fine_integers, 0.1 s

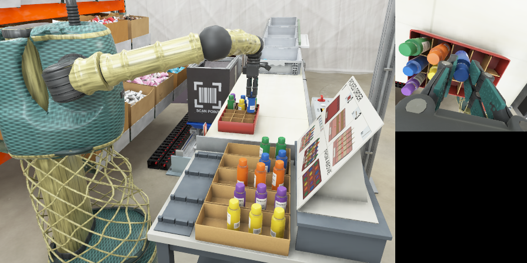R 788 221 166, 0 0 -100, -27 -96 0, 23. Base. Camera 522 -1269 631, -1 91 -41, 100 0 -2
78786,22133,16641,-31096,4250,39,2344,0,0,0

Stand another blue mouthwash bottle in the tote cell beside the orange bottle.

78829,22138,14010,-31083,4247,35,0,0,3,-3
